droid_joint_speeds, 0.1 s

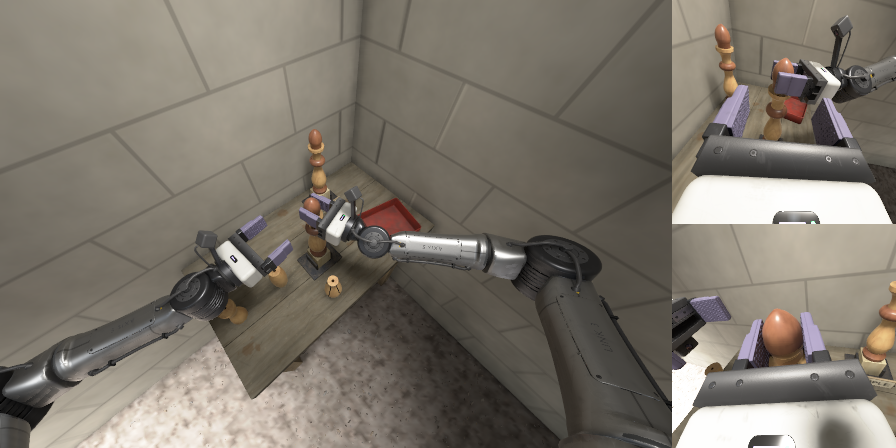R joints 69 33 -92 106 -54 -22 -56, 555 35 1029, 55 83 8, 83 -55 -1, 40. L joints 40 56 -61 131 -20 -21 -101, 473 115 1046, 69 -72 3, -72 -69 0, 78. Torso joints 334. Base. Head -4 58. Camera 229 -5 1469, 53 -4 -85, -7 -100 0

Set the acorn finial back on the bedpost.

[0.16, -0.12, -0.29, 0.21, 0.73, -0.95, -0.64, 0.68, -0.01, 0.00, 0.00, 0.01, 0.00, -0.01, 0.00, 0.17, 0.000, 0.000, 0.000, 0.00, 0.00, 0.00]
